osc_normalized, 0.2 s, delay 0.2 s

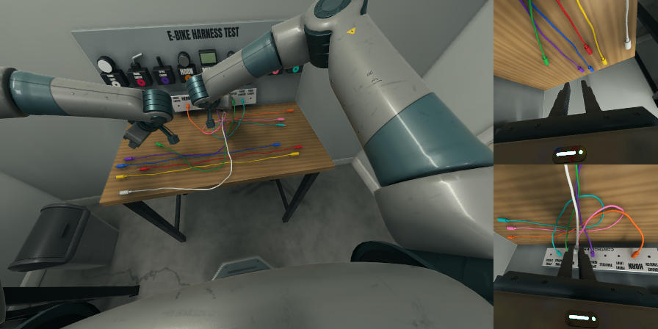R 762 -20 116, 66 -23 -71, 32 95 -1, 12. L 621 317 115, 32 63 -70, -90 44 -1, 28. Base. Camera 129 -11 555, 58 -10 -81, -17 -99 0

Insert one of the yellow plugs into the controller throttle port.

[0.139, 0.203, -0.051, 0.002, 0.006, 0.142, 1.00, -0.131, 0.123, -0.105, -0.002, 0.002, 0.136, 0.56, 0.000, 0.000, 0.000]
